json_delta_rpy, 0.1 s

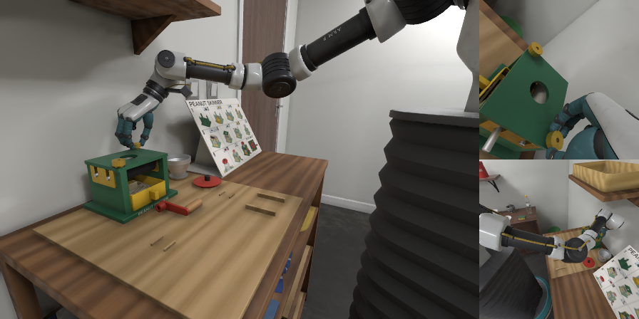R 467 -642 152, 9 -22 -97, 93 38 0, 18, tips 15 32 124, 24 65 125, 7 65 125, -10 40 63, -21 39 57. Base. Camera 572 45 303, -53 -79 -29, -83 55 2

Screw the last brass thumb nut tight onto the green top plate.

{"arm": {"position": {"x": 0.4, "y": 1.0, "z": 0.0}, "rotation": {"roll": 0.0, "pitch": -0.3, "yaw": -7.4}, "grip": 0.04, "index": {"index_x": 0.5, "index_y": 1.1, "index_z": 0.3}, "middle": {"middle_x": -0.7, "middle_y": 0.9, "middle_z": 0.8}, "little": {"little_x": 0.5, "little_y": 0.5, "little_z": -0.9}}}
